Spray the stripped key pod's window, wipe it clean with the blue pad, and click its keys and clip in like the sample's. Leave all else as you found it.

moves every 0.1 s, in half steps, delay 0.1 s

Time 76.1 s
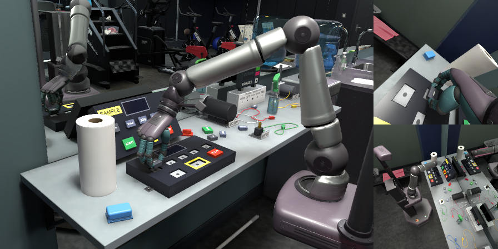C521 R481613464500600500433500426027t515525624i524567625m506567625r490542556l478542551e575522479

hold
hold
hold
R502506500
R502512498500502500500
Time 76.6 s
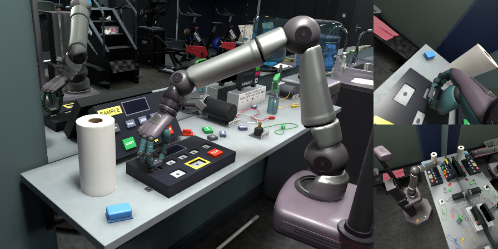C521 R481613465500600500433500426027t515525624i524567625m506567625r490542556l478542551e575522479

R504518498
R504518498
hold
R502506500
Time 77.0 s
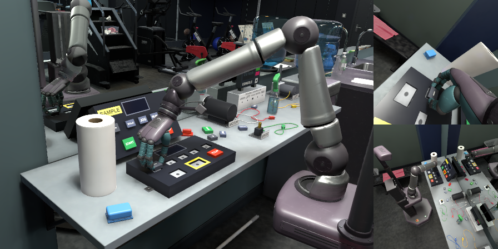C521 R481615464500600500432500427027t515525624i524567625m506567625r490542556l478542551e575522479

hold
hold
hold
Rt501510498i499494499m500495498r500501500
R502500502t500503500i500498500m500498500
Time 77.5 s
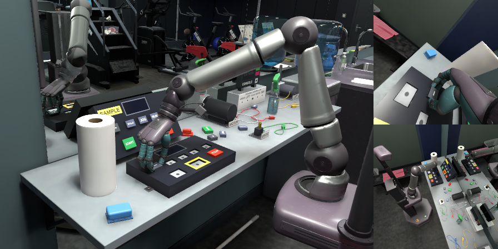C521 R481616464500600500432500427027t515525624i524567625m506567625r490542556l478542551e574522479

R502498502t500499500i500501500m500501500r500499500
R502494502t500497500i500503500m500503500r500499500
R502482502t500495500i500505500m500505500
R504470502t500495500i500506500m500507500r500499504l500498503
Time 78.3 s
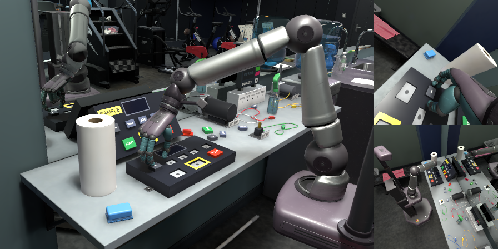C521 R483611466502600502432503427040t515519624i524574625m506575625r490540562l478540556e577521478

R520522521l500500502
R513528511504500498500r500500502
R506524506
Rl501500501
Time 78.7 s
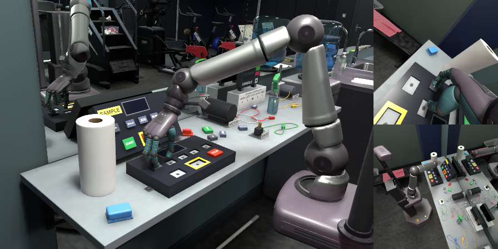C521 R485613469504600505432506427040t515520624i524575625m506574625r490540565l478540558e577521478

hold
Rl500499501
Rl500499501
hold
R509498509502502496500t500496500i499504500m500505500
R513470519502508498500
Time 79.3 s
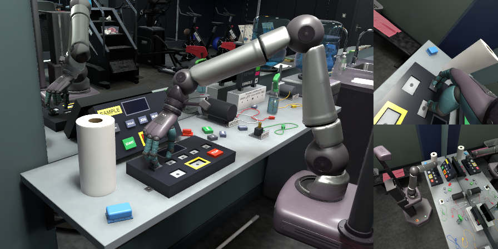C521 R485614469503600504432505427040t515520624i524574625m506574625r490540566l479539560e577521478

R527448544502520498500i499504500m500505500
R546440575502536500500m500501500
R564448603502550500500i501500500m500499500
R573458621500558500500
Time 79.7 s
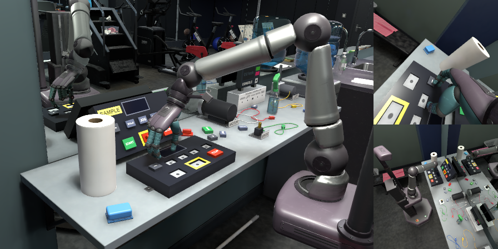C521 R488608475505600504426506433048t515516624i523579625m506579625r490540566l479539560e583519476

R578462626500560502500
R578464626500562502500i500499500
R578466626500562502500
R578468628500562500500
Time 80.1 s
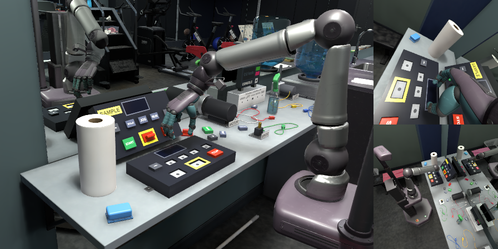C521 R500602495505600503408506461048t515516624i524578625m506578625r490540566l479539560e594516470

R578474628500562500500
R578478628500562500500
R578484628500562502500
R578490630502560502500
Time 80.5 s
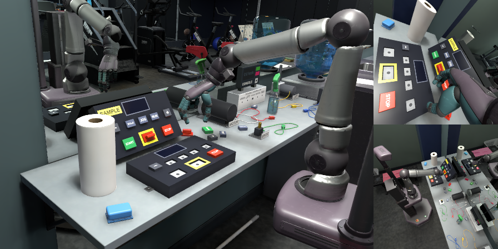C521 R511598513505600501401505490047t515516624i524578625m506578625r490540566l479539560e600516466

R578496630502560502500
R580498630502560500500
R580498630502562500500
R580498630502562500500
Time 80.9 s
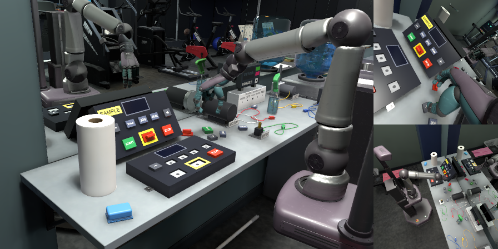C521 R524596536504600499404504528047t515516624i524578625m506578625r490540566l479539560e600516466

R578498630502562502500
R578500630502562502500
R578500630502562502500
R578500630502560500500
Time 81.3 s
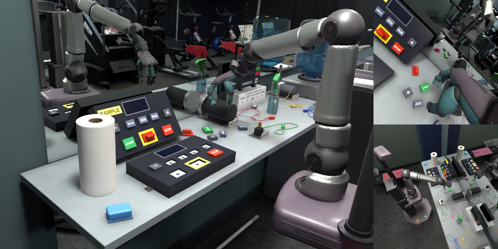C521 R537596557503600498419503559047t515516624i524578625m506578625r490540566l479539560e598516470

R580500628502560500500
R578500628502560500500
R580500628502562502500
R578502628502562502500
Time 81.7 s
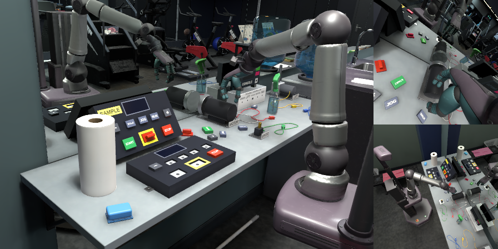C521 R549596578502600498444503583047t515516624i524578625m506578625r490540566l479539560e593518478

R578506628502562500500
R578512628502562500500
R578518626502562500500
R576522627504562500500
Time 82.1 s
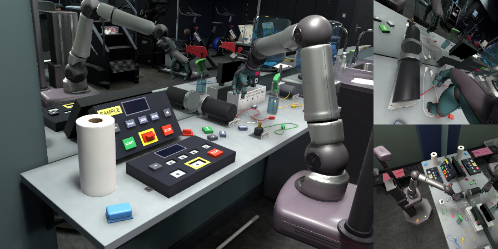C521 R560597597501600497471503596047t515516624i524578625m506578625r490540566l479539560e586522491

R576526627504562500500
R576532625504560500500
R576536623504560500500
R576536623502560498500
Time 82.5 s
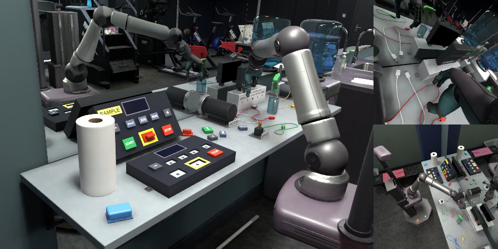C521 R574601620500600498510502600047t515516624i524578625m506578625r490540566l479539560e578532506

R569534615502558498500
R562532602502552498500
R548526579504540500500
R532520554504528500500
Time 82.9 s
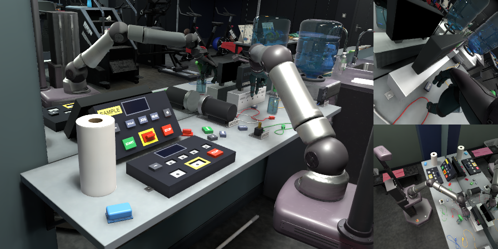C521 R584606637500600499538501593047t515516624i524578625m506578625r490540566l479539560e574549525

R521514533502516500500
R511512517502510500500
R507508510
R504504504
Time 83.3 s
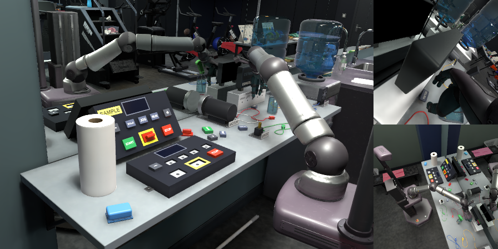C521 R589610647500600500552500585047t515516624i524578625m506578625r490540566l479539560e576558533

hold
hold
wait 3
R500498496
R500498494
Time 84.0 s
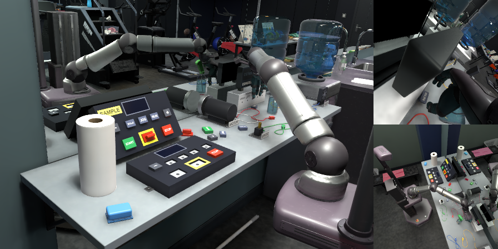C521 R590611648500600500553500585047t515516624i524578625m506578625r490540566l479539560e577559534

hold
R500498494
hold
hold
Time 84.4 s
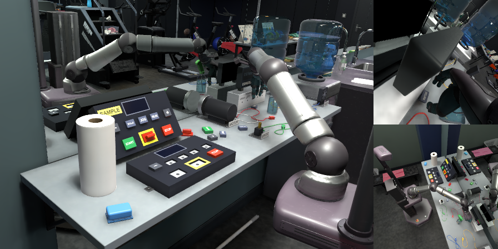C521 R590611647500600500553500585047t515516624i524578625m506578625r490540566l479539560e576559533

hold
R500524498500502500500
R500550498
R500570498
R500568496500502500500t500505500i500495500m500495500
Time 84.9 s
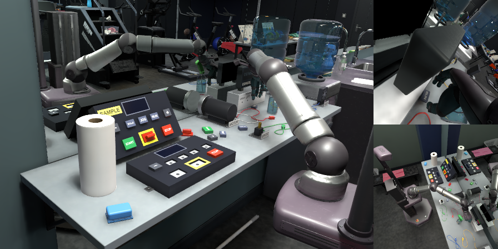C521 R590614647500600500554500584047t515516624i524578625m506578625r490540566l479539560e575560533

R500550496
R500532498m500495500
R500516498t500504500i500496500m500495500
Rt500504500i500496500m500495500
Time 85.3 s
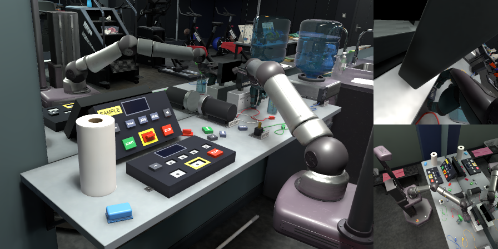C521 R589624647500600500554500584038t515520624i524573625m506573625r490540566l479539560e574562534

Ri500496500m500495500
Rt500499500i500496500m500501500
Ri500496500m500501500
Rt500501500i500501500m500499500
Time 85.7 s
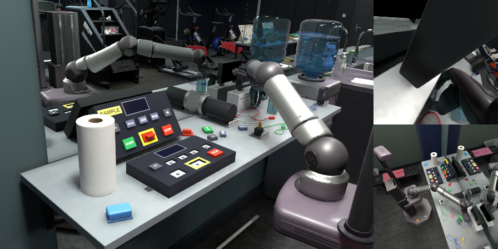C521 R589625647500600500554500584033t515521625i524569625m506570625r490540566l479539560e573562534

Rt501508499i499500500m500496499l500500499
Rt501514497i499497499m500494498r500500497l501500497
Rt501516497i499493499m500493498
Rt501514497i499493498r500500497
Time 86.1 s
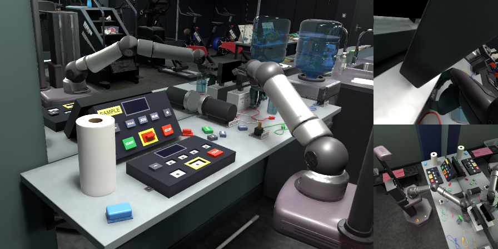C521 R589625647500600500554500584032t515522624i524569625m506570625r490540566l479539559e573562534

R502482498i499492498m500492497r500500497l501500497
R500454496
R493426486500494500500i500493499m500492498r500500497
R481412467500482500500t500514497r500500497l500500498
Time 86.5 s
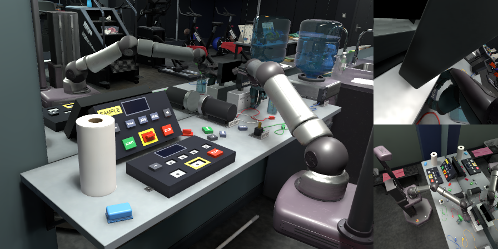C521 R589623647500600500554500584030t516523624i523568625m507569625r491540561l480539555e574562534

R465414440500466500500
R449426412500450500500
R439438390500438500500r499501498l500501499
R436448377500430500500
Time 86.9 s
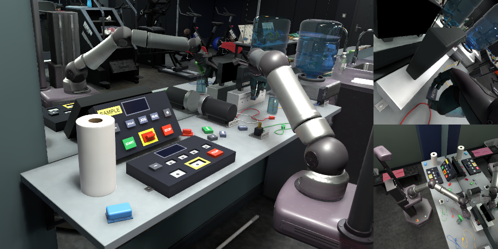C521 R585610640500600500541500591030t515523624i524568625m507569626r491540559l479539553e574549525

R438456370500428500500
R440460366500428500500r500501499l500501499
R442464366500428500500
R446466366498426500500
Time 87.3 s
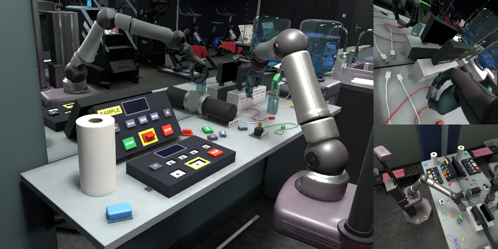C521 R575602620500600500504500600030t515523624i524568625m507569626r490541557l479540552e580530506

R449472363498426500500m499492497r500501499l500501499
R449476363498426500500
R449482363500428500500
R449486363500428500500
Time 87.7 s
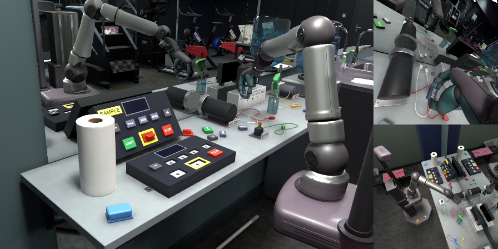C521 R566598599500600500464500593030t515523624i524568625m506569625r490542556l478542551e592521490

R448492366498426502500
R446496368498426502500
R444502370498426502500
R440506370498428500500
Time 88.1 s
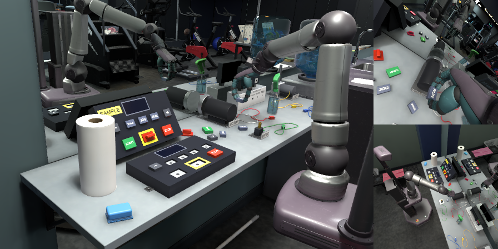C521 R558596577500600501430500571030t515523624i524568625m506569625r490542556l478542551e598517478

R436510371498428500500
R430512373498428500500
R426516375498426500500
R422518378498426500500
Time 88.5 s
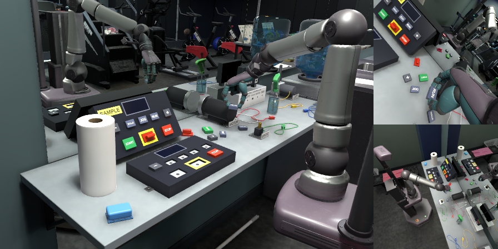C521 R549597558501600501409500542030t515523624i524568625m506569625r490542556l478542551e601516470

R420522378498426500500
R418522378498428502500
R418522378498428502500
R419522380498428502500
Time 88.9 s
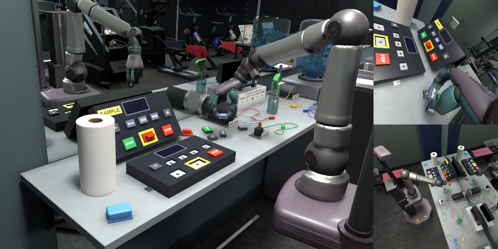C521 R534601536501600501400501497030t515523624i524568625m506569625r490542556l478542551e601516469

R418522378498428500500
R420522378498428500500
R424520377500430500500
R433518379500432500500
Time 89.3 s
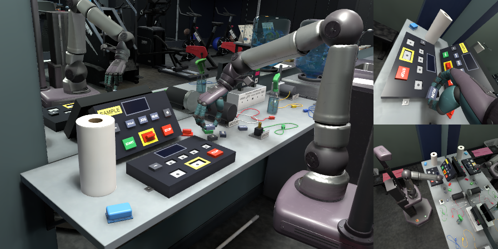C521 R521604516500600500409500458030t515523624i524568625m506569625r490542556l478542551e598516472

R446522394500440502500
R462530421498456502500
R478534452498474500500
R492530477498488500500
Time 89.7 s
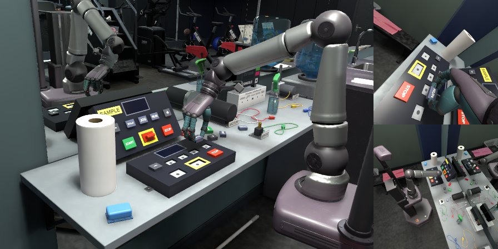C521 R511608499500600500429500430030t515523624i524568625m506569625r490542556l478542551e593517477

R499520490
R502510498
hold
hold
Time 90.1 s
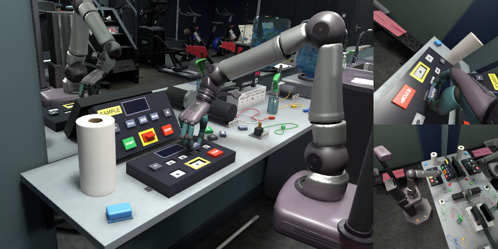C521 R510612496500600500432500426030t515523624i524568625m506569625r490542556l478542551e591518479

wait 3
R504500502
hold
hold
R502498502
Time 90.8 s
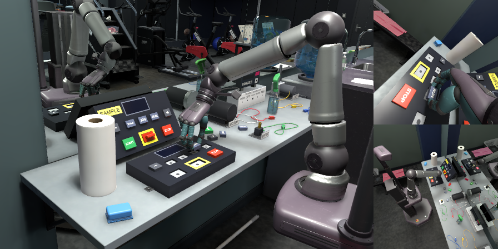C521 R510613496500600500432500426030t515523624i524568625m506569625r490542556l478542551e591518479

hold
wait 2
R502506500502504500500
R500512500502510500500
R500518498
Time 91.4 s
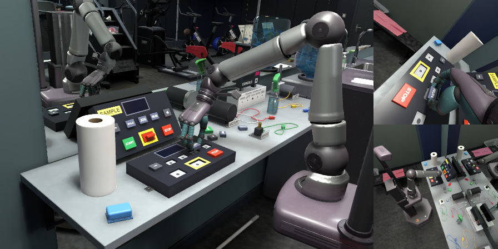C521 R510613496500600500432500427030t515523624i524568625m506569625r490542556l478542551e591518479

R500518500
hold
R502506500
hold
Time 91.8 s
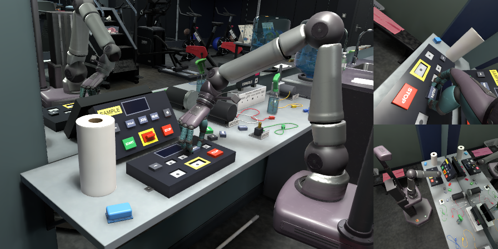C521 R509616496501600500429501429030t515523624i524568625m506569625r490542556l478542551e591518480

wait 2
R502500500t501507499i499496499m500496499
Rt501500500i500499500m500499500
Rt500498500i500502500m500502500
R502494500t500496500i500505500m500504500
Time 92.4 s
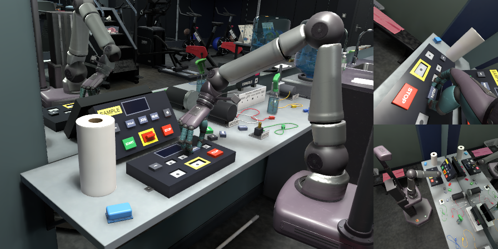C521 R509616496500600500429501429031t515523624i524568625m506569625r490542556l478542551e591518480

R502482500t499494500i500509500m500507500r500499502l500499501
R504470502t499495500r500497503l501497503
R513466511504500498500t500498500i500503500r500499506l501498505
R524474520506500496500m500501500r500499504
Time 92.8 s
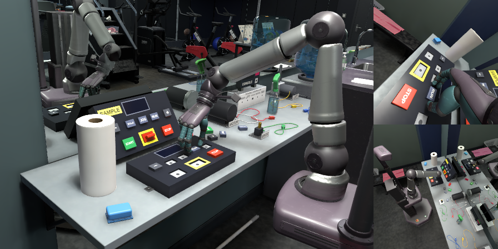C521 R510614496500600500429501429044t515517625i524576626m506576626r490541558l478540552e591518479

R532490528508500493500t500501500r500500503l500500502
R532506528508500493500r500500502l500501503
R523522518506500494500r500500502
R515528511r500500502l500500503
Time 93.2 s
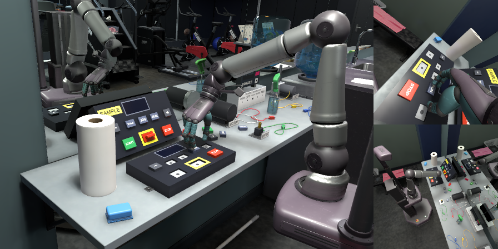C521 R514612500503600504429505429045t515517624i524576626m506577626r490540562l478539556e593517477

R506524504r500500502
Rr500500502
hold
hold
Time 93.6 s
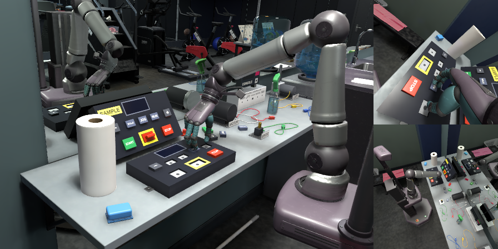C521 R515613501504600505429506429044t515517625i524576625m506576625r490540565l478539559e593517478

R509488511502504498500t500504500i500496500m500496500
R516466527502512498500t500505499i499498500m500498500l501500500
R533462560502526500500t500510498i499495499m500496499r500501498l501500498
R547470589500540502500t501515497i499493499m500494498r500500497
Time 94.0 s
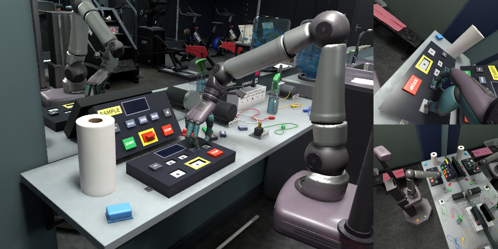C521 R515613502504600504429506430041t515519625i524575625m506575625r490540565l478539559e593517477

R559486612498550504500t500497500i500501500m500501500r500500501l500500501
R564496623498554504500t500499501i500499501m500498501r500500501l500500501
R564500627498554504500t499492502i501502501m500502501r500500502l500500502
R564502627500554504500
